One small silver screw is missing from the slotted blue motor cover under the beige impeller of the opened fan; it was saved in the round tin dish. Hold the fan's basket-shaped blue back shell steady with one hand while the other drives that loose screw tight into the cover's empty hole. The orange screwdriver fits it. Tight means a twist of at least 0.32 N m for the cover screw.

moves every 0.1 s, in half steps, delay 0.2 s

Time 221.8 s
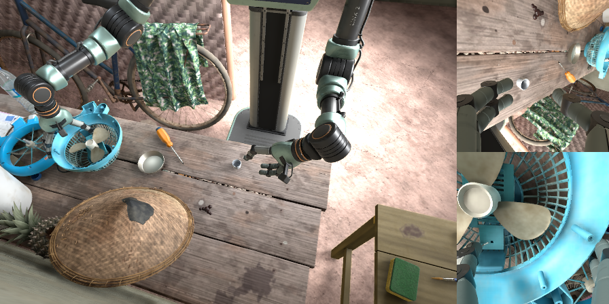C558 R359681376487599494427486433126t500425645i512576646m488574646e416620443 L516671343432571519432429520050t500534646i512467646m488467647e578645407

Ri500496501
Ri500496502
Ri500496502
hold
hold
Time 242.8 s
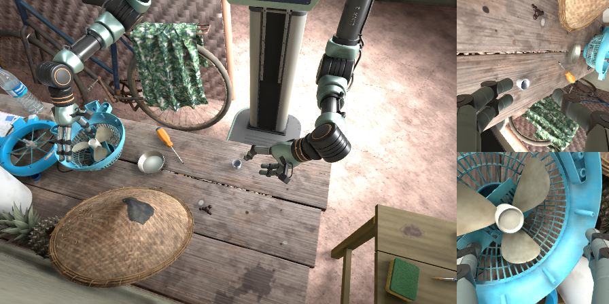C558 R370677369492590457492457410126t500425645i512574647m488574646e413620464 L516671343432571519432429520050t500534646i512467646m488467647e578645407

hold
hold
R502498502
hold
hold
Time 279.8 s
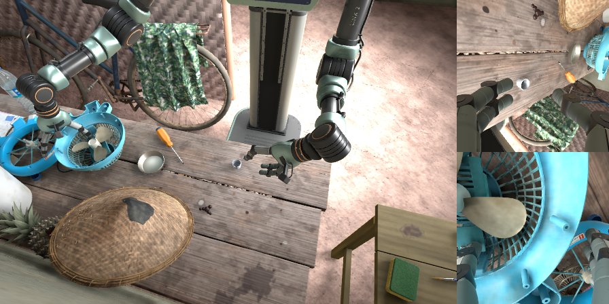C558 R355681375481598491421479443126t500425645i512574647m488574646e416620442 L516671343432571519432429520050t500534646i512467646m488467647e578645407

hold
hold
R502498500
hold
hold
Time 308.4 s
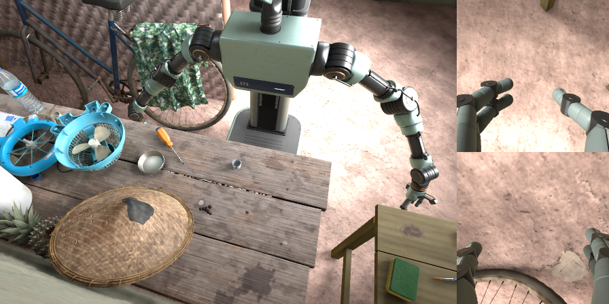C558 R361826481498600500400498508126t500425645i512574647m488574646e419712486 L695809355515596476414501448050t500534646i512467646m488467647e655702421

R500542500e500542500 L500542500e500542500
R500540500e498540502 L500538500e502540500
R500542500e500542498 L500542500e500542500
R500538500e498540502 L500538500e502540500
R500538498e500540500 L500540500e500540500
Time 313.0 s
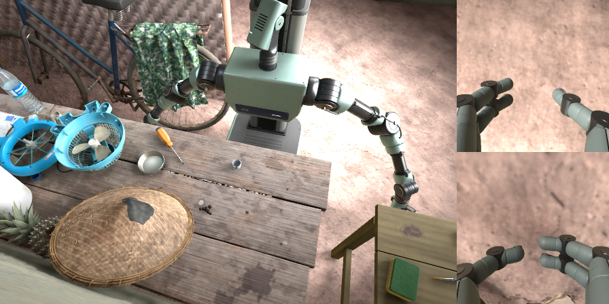C558 R369863495502600502416502445016t500482630i512514631m488515631e422746493 L695842355515596476414501448050t500534646i512467646m488467647e657735422

R506502513500484500500t500502500i500501500m500501500
R506502513500484498500m500501500
R506504513500484498500
R506504511500484498500
R506502511502484500500
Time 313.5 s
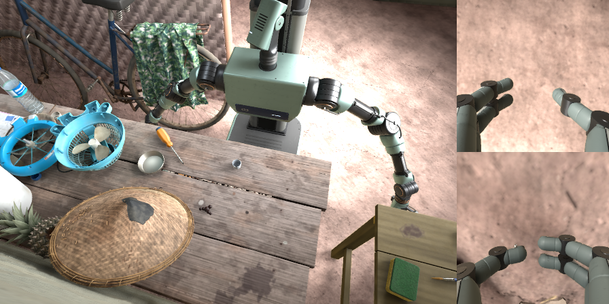C558 R371864498502600503425503434013t500485629i512514630m488514630e423747493 L695842355515596476414501448050t500534646i512467646m488467647e657735422

R506502509502484500500
R506502511500484500500
R506502511500488498500
R504502509500490498500
R503500504500492500500
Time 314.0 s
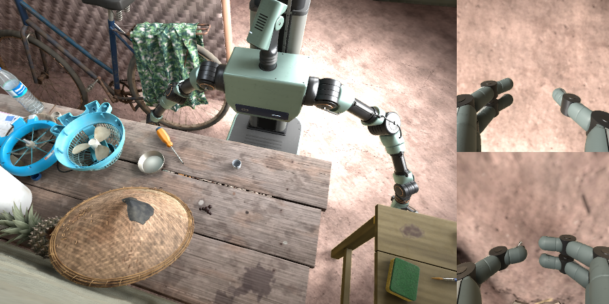C558 R372865501502600503436504424013t500485629i512515630m488514630e423747494 L695842355515596476414501448050t500534646i512467646m488467647e657735422

R503500504500494500500
hold
hold
hold
R500500500 L500500500
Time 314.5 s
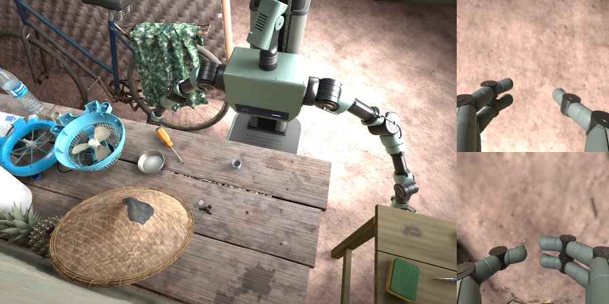C558 R373865502503600503440504420013t500485629i512515630m488514630e424747494 L695842355515596476414501448050t500534646i512467646m488467647e657735422

R500510500e501510504 L500510500e500512500
R500526500e501526504 L500526500e500528500
R500540502e500540500 L500538500e500540498
R498544500e499546496 L500542500e500544498
R500538500e499538506 L500538500e502538500
R500522500e499522508 L500522500e502524500
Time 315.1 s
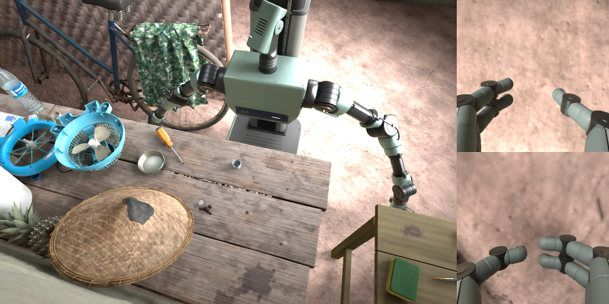C558 R373873502503600503440504420013t500485629i512515630m488514630e424755493 L695850355515596476414501448050t500534646i512467646m488467647e656742422

Re501506504
hold
R500500500 L500500500
hold
hold
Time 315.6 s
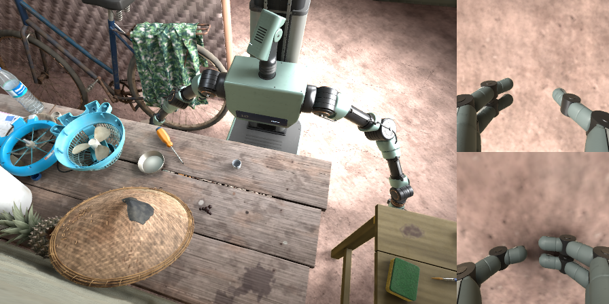C558 R373875502503600504440504420013t500485629i512515630m488514630e424758494 L695853355515596476414501448050t500534646i512467646m488467647e657745422

R501500504
R501500508
R504498509
R504498511
R502498512
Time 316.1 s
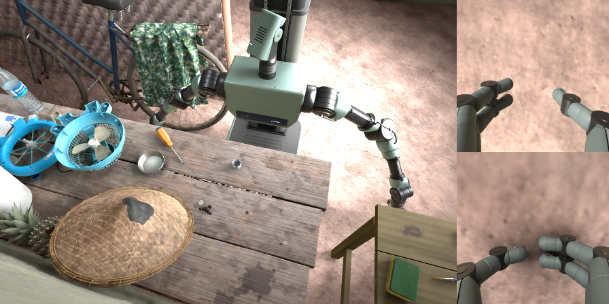C558 R373875503503600504440505420013t500485629i512515630m488514630e424758494 L695853355515596476414501448050t500534646i512467646m488467647e657745422

R502498510
R502498510
R502498510
hold
hold
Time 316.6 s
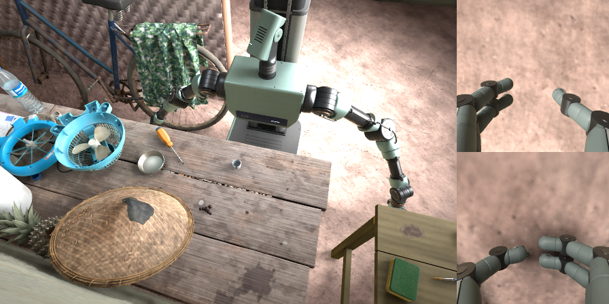C558 R374875506503600504440504420013t500485629i512515630m488514630e424757495 L695853355515596476414501448050t500534646i512467646m488467647e657745422

hold
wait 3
R502500498
hold
R500500500
hold
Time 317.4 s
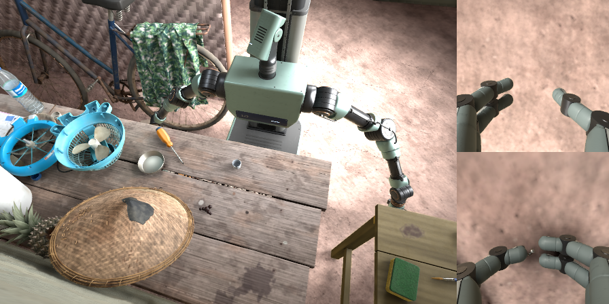C558 R374875506503600504440505420013t500485629i512515630m488514630e424757496 L695853355515596476414501448050t500534646i512467646m488467647e657745422

hold
R500502502
R498504502498500502500
R500506502
R500504502
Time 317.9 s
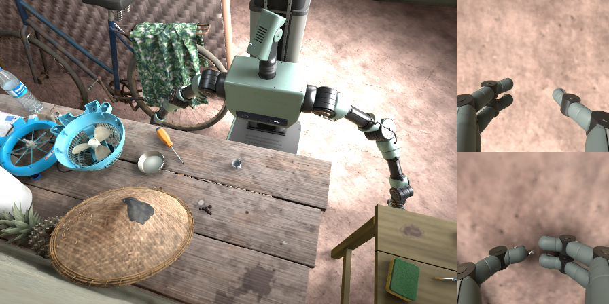C558 R374876506503600503440504420013t500485629i512515630m488514630e424758495 L695853355515596476414501448050t500534646i512467646m488467647e657745422

R500504500
R500504500
hold
hold
hold
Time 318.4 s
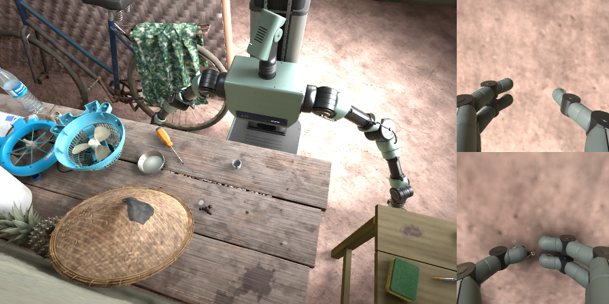C558 R374877507502600503440503420013t500485629i512515630m488514630e424759492 L695853355515596476414501448050t500534646i512467646m488467647e657745422

hold
hold
hold
R498500500
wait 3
Rt500505500i500495500m500495500
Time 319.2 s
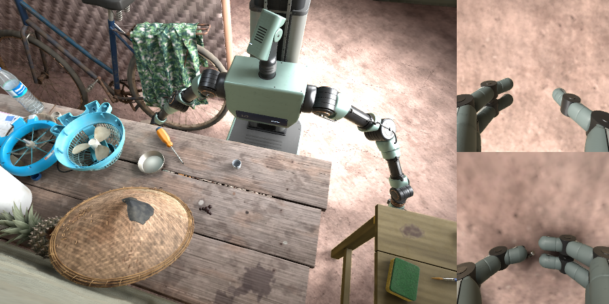C558 R374877507502600503440503420013t500485629i512515630m488514630e424760491 L695853355515596476414501448050t500534646i512467646m488467647e657745422

hold
Rm500495500
Rt500504500i500495500m500495500
Rt500503500i500495500m500495500
Rt500503500i500495500m500495500
Rt500504500i500496500
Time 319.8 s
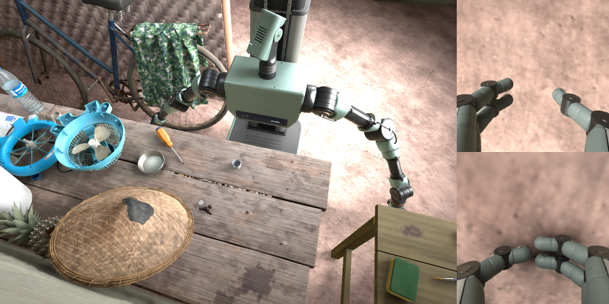C558 R374877507502600503440503420001t500490629i512509630m488508631e424760491 L695853355515596476414501448050t500534646i512467646m488467647e657745422

Rt500501499i500499499m500499499
Rt500501499m500499499
Rt500501499i500499499m500498499
hold
hold
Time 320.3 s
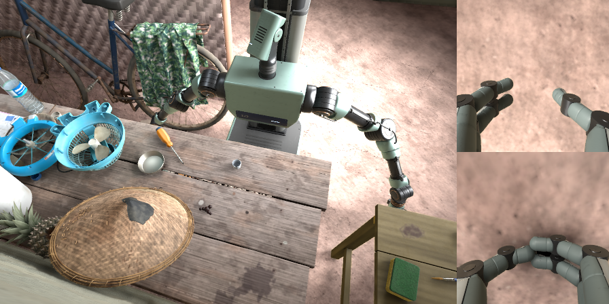C558 R374877507502600503440503420000t500493629i512505630m488505630e424760491 L695853355515596476414501448050t500534646i512467646m488467647e657745422

R500498500
R500496500
R500494500
R502494500
R500494500
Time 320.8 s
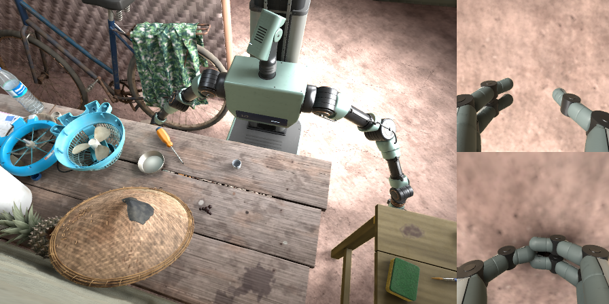C558 R374876507502600503440503420000t500494629i512504630m488504630e424759493 L695853355515596476414501448050t500534646i512467646m488467647e657745422

R500494502
R500496500
hold
hold
R497498492
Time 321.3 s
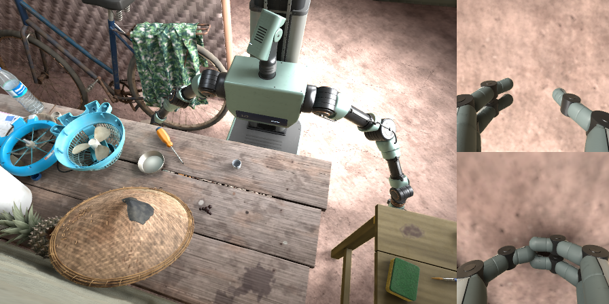C558 R374875507502600503440503420000t500494629i512504630m488504630e424757496 L695853355515596476414501448050t500534646i512467646m488467647e657745422

R494496487
R491496481
R491496481
R490496479
R490496477
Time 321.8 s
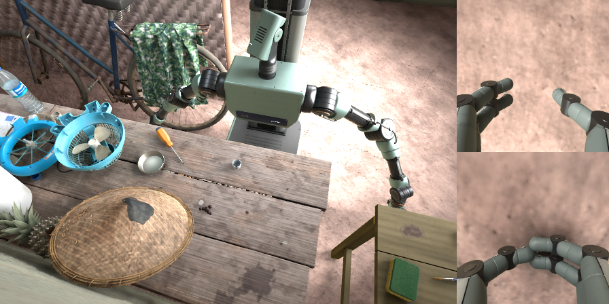C558 R372875503502600503440503420000t500494629i512504630m488504630e423757495 L695853355515596476414501448050t500534646i512467646m488467647e657745422

R489494474
R487494472
R486492470
R486492468
R486492468
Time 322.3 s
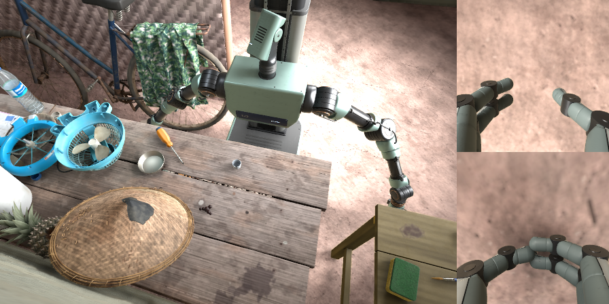C558 R369873496502600503440503420000t500494629i512504630m488504630e422757493 L695853355515596476414501448050t500534646i512467646m488467647e657745422

R484492466
R484490468
R484490468
R486492468
R486492468
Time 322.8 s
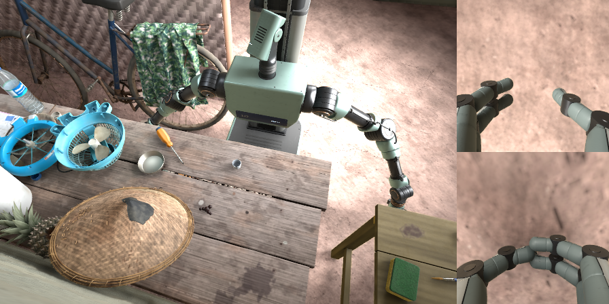C558 R364871487502600503440503420000t500494629i512504630m488504630e420756489 L695853355515596476414501448050t500534646i512467646m488467647e657745422

R487492472
R489492475
R494496487
hold
hold
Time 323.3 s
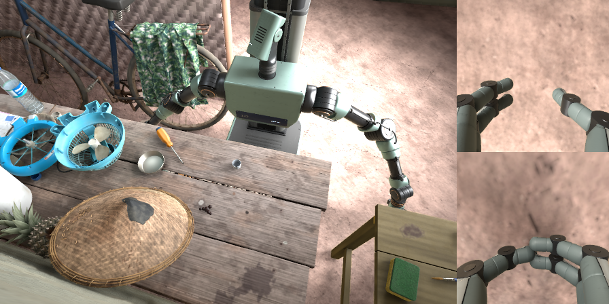C558 R362869481502600503440503420000t500494629i512504630m488504630e418757486 L695853355515596476414501448050t500534646i512467646m488467647e657745422

hold
R502494500 L500494500
R502482500e500482502 L500482500e500482500
R500464502e499466496 L500464500e498466498
R500452500e500454500 L500452500e500454500
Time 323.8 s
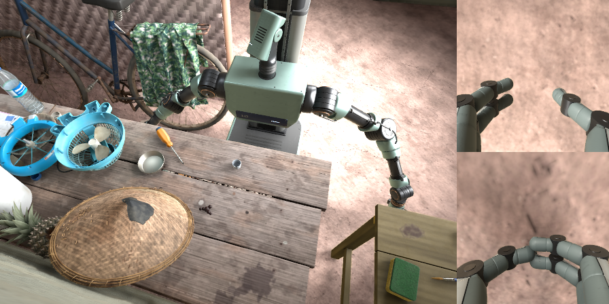C558 R362867481502600503440503420000t500494629i512504630m488504630e418755486 L695850355515596476414501448050t500534646i512467646m488467647e657744422

R500448500e498448511 L500448500e504448501
R500450500e498452511 L500450500e504450501
R500458500e501460496 L500458500e498460498
R500474498e501476484 L500474500e493478497
hold
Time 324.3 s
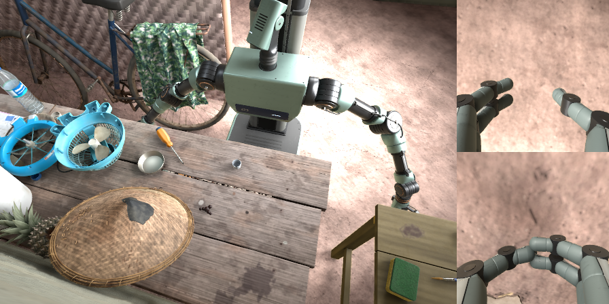C558 R362855481502600503440503420000t500494629i512504630m488504630e418743487 L696838355515596476414501448050t500534646i512467646m488467647e657731422

hold
hold
hold
hold
R500498502 L500496500
R500492502e500494500 L500492500e500494500
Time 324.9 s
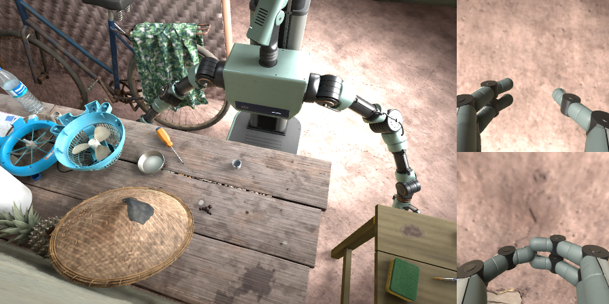C558 R362855481502600503440503420000t500494629i512504630m488504630e418742486 L695838355515596476414501448050t500534646i512467646m488467647e657730422

R500486500e500486498 L500486500e500488500
R500478498e499480496 L500480502e498480498
R500472500e500474498 L500472502e500474500
R500466500e500468500 L500466500e500468500
R500460500e500462502 L500460500e500462500
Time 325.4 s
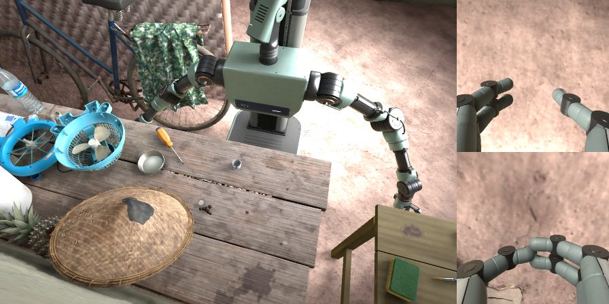C558 R362850481502600503440503420000t500494629i512504630m488504630e418737486 L695834355515596476414501448050t500534646i512467646m488467647e657726422

R500454500e499454506 L500454500e502454500
R500448500e499448514 L500448500e506446501
R500448500e499448514 L500446500e506446501
R500450502e499452508 L500450500e504450499
R500454500e499454504 L500454500e502456500
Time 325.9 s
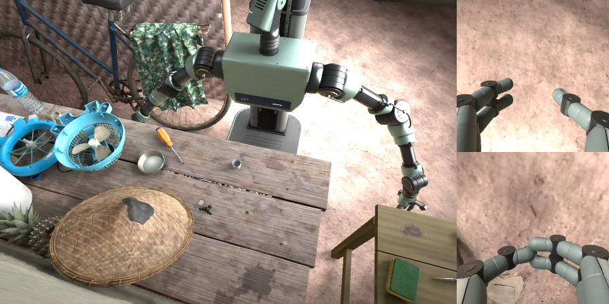C558 R362838481502600503440503420000t500494629i512504630m488504630e418725488 L696821355515596476414501448050t500534646i512467646m488467647e658713422

R500456500e500456502 L500456500e500456500
R500456500e500456500 L500456500e500456500
R502460500e501462496 L498460502e498462498
R500458500e501460496 L500458500e498460498
R500456500e500458500 L500456500e500458500
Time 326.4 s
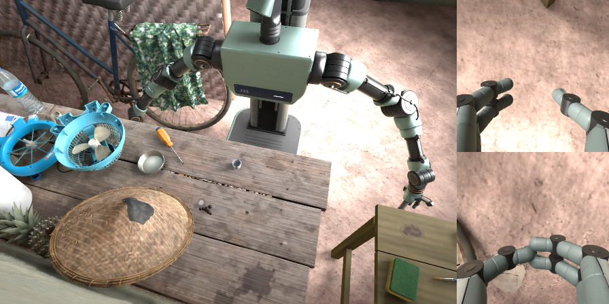C558 R362827481502600503440503420000t500494629i512504630m488504630e418714488 L695810355515596476414501448050t500534646i512467646m488467647e658702422

R500456500e500458500 L500456500e500458500
R500458502e500458500 L500456502e500458500
R500458500e500460498 L500458500e500460500
R500458500e500458498 L500458500e500460498
R500456500e500456502 L500456500e500456500
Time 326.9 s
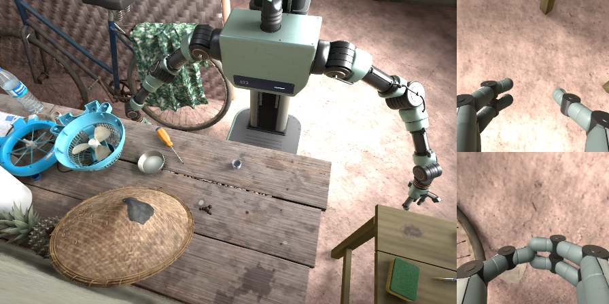C558 R362814481502600503440503420000t500494629i512504630m488504630e418703488 L695798355515596476414501448050t500534646i512467646m488467647e658691422

R500454502e500456502 L500454500e502456500
R500456502e500458498 L500456500e500458498
R500454500e500456500 L500454502e500456500
R502458500e500458498 L500458502e500458500
R500454500e500456502 L500454500e500456500
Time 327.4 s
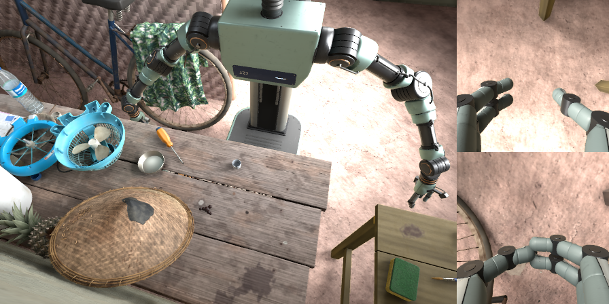C558 R362803481502600503440503420000t500494629i512504630m488504630e418691488 L696786355515596476414501448050t500534646i512467646m488467647e658679422

R500456500e500458498 L500456500e500458498
R498454500e500454500 L500452500e500454500
R500458500e500458498 L498456500e500458500
R500456500e500458502 L500456500e500458500
R502458500e500458498 L500460500e498462498
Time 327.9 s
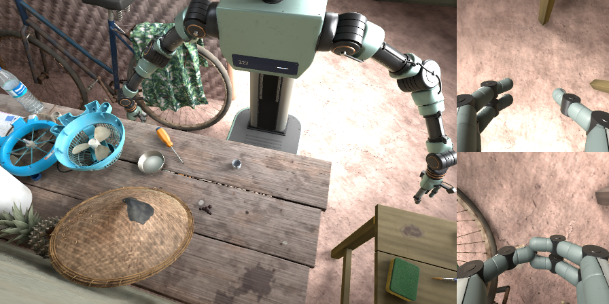C558 R362791481502600503440503420000t500494629i512504630m488504630e418679488 L695774355515596476414501448050t500534646i512467646m488467647e658667422

R500454500e500454502 L500454500e500456500
R500458500e500458498 L500456502e500458500
R498458502e500460498 L500458500e500460498
R500458500e500458498 L500458500e498460498
R500456500e500456502 L500456500e500458500
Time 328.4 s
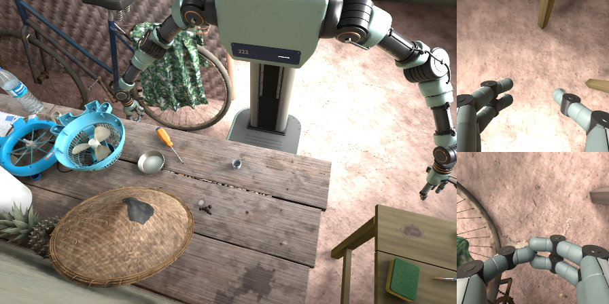C558 R362781481502600503440503420000t500494629i512504630m488504630e418668488 L695764355515596476414501448050t500534646i512467646m488467647e658656422

R500456500e500456502 L500456502e502456500
R500456502e500456502 L500456500e500456500
R500460500e500460498 L500458500e498462498
R500456500e500458500 L500456500e500458500
R500456500e500458500 L500456502e500458500
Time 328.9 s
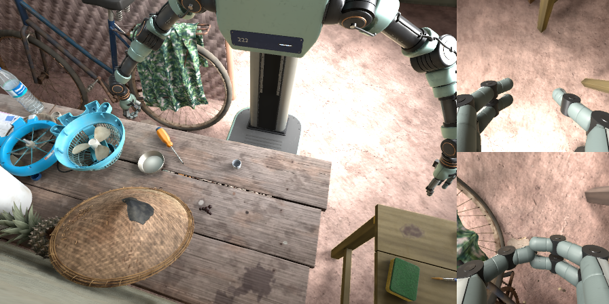C558 R362770481502600503440503420000t500494629i512504630m488504630e418657488 L695753355515596476414501448050t500534646i512467646m488467647e658645422

R500458502e500458498 L500458502e498460498
R502464500e503464491 L500464500e496466499
R500468500e501468482 L500466500e491472497
R500474500e501476484 L500474500e493476497
R500480500e501482494 L500480500e498482498
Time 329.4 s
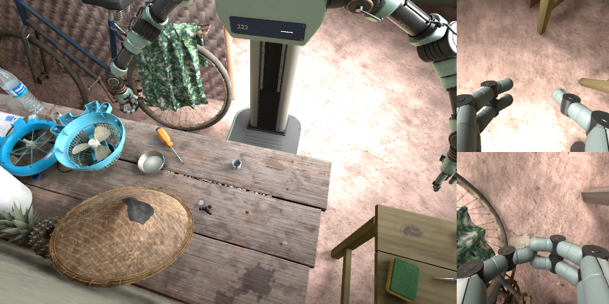C558 R362759481502600503440503420000t500494629i512504630m488504630e418647486 L695742355515596476414501448050t500534646i512467646m488467647e657635422

R500488500e500490500 L500488500e500490500
Re500496502 L500494500
hold
hold
hold
L500496500
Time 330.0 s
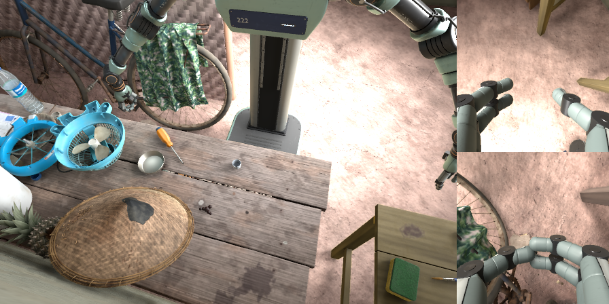C558 R362757481502600503440503420000t500494629i512504630m488504630e418644485 L695741355515596476414501448050t500534646i512467646m488467647e657633422

R500492500e500492500 L500490500e500492500
R500480500e500482500 L500480502e500482500
R500468500e500468500 L500468502e500470500
R500458502e500458502 L500458502e500460500
R500450502e500450510 L500450500e504450499
R500444500e497446519 L500444500e508444501
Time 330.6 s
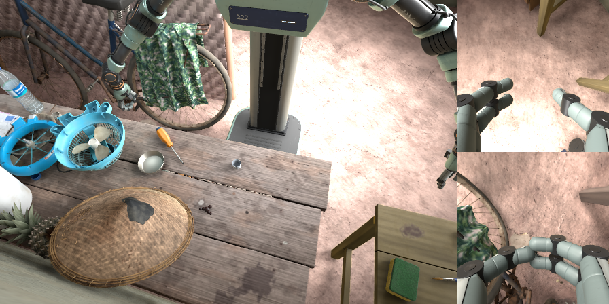C558 R362752481502600503440503420000t500494629i512504630m488504630e418638486 L695736355515596476414501448050t500534646i512467646m488467647e657627422

R500448500e498450513 L500448500e506448501
R500456500e498456502 L500456500e500456500
R500458500e500458500 L500458502e500458500
R500454500e500456502 L500454500e502456500
R500454502e500456502 L500454500e500456500
